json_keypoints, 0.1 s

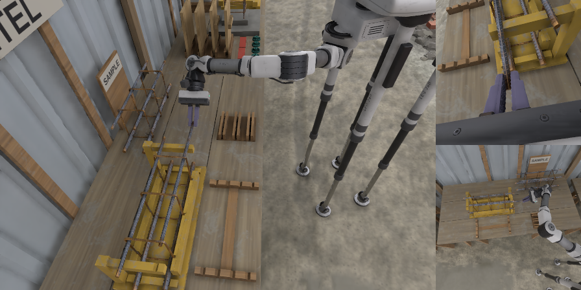R 868 144 157, 26 72 -65, 94 -33 1, 10. Base. Camera 881 903 873, -9 -66 -75, -98 21 -7
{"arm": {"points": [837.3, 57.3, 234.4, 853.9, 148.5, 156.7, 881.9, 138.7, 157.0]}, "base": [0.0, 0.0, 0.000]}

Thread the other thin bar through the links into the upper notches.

{"arm": {"points": [846.8, 84.1, 232.4, 867.4, 174.6, 155.7, 886.4, 168.2, 155.8]}}
